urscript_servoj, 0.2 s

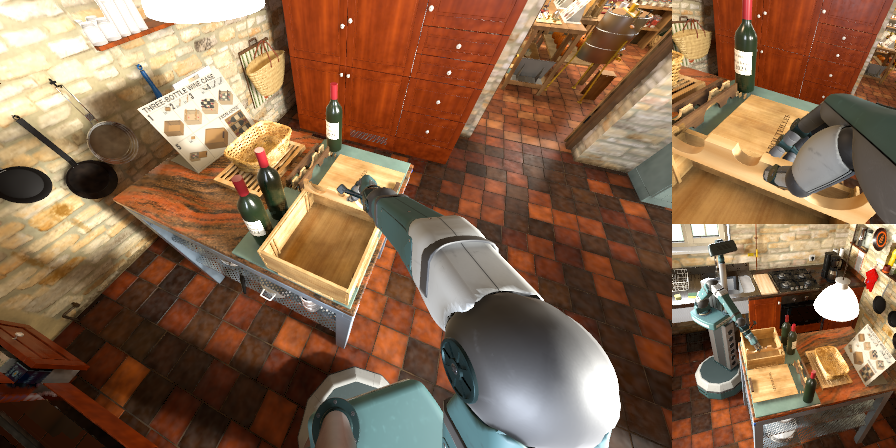R joints -81 34 92 2 43, 134 699 1104, -35 41 -84, 66 74 8, 8, tips 16 35 124, 21 58 126, 4 58 125. Torso joints 701. Base. Head 75 55. Camera -41 243 1642, 15 55 -82, 97 -26 0
servoj([-1.4172, 0.5961, 1.6117, 0.0377, 0.7439])
rq_move(235)
set_thumb([0.016, 0.035, 0.124])
set_index([0.021, 0.058, 0.126])
set_middle([0.004, 0.058, 0.125])
set_torso([0.701])
set_base([0.000, 0.000, 0.0000])
set_head([1.3069, 0.9609])

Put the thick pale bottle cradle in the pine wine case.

servoj([-1.4188, 0.6091, 1.6142, 0.0231, 0.7326])
rq_move(255)
set_thumb([0.017, 0.053, 0.118])
set_index([0.020, 0.046, 0.122])
set_middle([0.004, 0.052, 0.122])
set_base([0.000, 0.000, 0.0001])
set_head([1.3045, 0.9599])
